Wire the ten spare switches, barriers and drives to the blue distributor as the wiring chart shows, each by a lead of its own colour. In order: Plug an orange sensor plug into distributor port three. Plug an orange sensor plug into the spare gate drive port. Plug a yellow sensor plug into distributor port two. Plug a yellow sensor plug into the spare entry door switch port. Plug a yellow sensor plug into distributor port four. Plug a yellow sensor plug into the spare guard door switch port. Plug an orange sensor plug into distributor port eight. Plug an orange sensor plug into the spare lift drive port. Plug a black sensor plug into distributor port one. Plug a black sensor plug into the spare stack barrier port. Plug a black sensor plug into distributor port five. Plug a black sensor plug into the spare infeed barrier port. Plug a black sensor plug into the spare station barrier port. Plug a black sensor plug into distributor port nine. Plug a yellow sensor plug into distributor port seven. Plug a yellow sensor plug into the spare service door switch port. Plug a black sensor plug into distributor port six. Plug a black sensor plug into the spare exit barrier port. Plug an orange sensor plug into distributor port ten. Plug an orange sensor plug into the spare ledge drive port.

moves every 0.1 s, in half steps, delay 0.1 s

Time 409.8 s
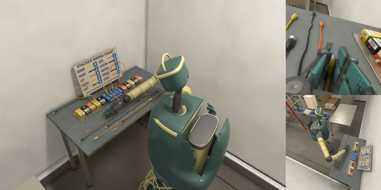C539 R419829589423537448444500583013e566750647

R505430515513480498500e485406505
R478442509518468495500e445400497
R459452505525462494500
R451460503530456495500
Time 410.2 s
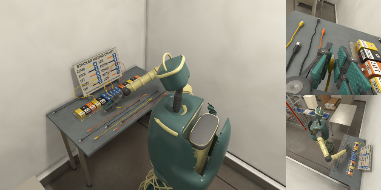C539 R420814593431542442433493574013e563732648

R443460499532452495500
R439462498534452493500
R438462499534452493500
R439462498532450495500e387444451
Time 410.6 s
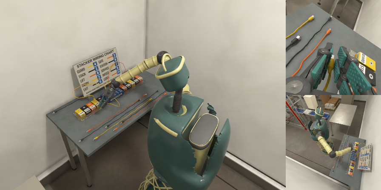C539 R409806593454558433412482545013e540713642

R439462498532450495500e387454445
R439464500532452495500e386456437
R438462499532452495500e389460431
R438462496535450495500e393468427
